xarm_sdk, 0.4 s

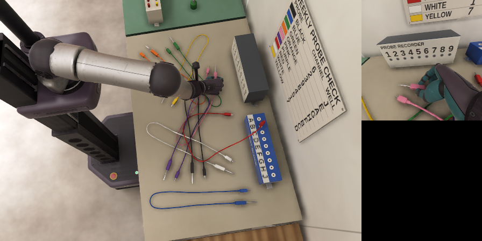R 610 94 22, 20 64 -74, 96 -29 0, 1, tips 16 35 124, 16 58 125, 7 45 62, -10 42 56, -22 42 51. Base. Camera 422 -490 1168, 0 33 -94, 99 -14 -5
arm.set_servo_cartesian([609.6, 94.0, 22.1, 179.9, -42.1, 73.1])
arm.set_gripper_position(13)
arm.move_thumb(15.6, 35.1, 123.9)
arm.move_index(16.4, 58.2, 125.1)
arm.move_middle(6.8, 45.0, 62.4)
arm.move_ring(-10.0, 42.2, 56.1)
arm.move_little(-22.0, 42.0, 50.6)
base.move(0.0, 0.0, 0.0)

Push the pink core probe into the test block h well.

arm.set_servo_cartesian([609.3, 93.2, 84.4, 180.0, -58.8, 73.0])
arm.set_gripper_position(4)
arm.move_thumb(18.0, 55.6, 116.0)
arm.move_index(19.7, 39.0, 117.0)
arm.move_middle(6.8, 45.0, 62.3)
arm.move_ring(-10.5, 41.7, 56.8)
arm.move_little(-21.6, 42.0, 50.4)
base.move(-0.1, 0.0, 0.0)
